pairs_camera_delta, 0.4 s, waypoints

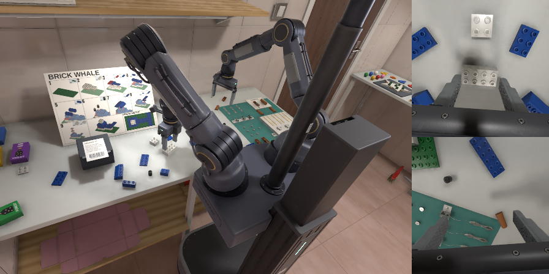R 87 -207 1261, -13 76 63, -80 -45 38, 103. L -158 26 1045, -13 76 63, 52 -49 70, 61. Base. Camera 1551, 13 -76 -63

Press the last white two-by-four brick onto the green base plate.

L: position x=-2 y=+15 z=+10 | base forward=+0 left=+0 turn_left=+0.0
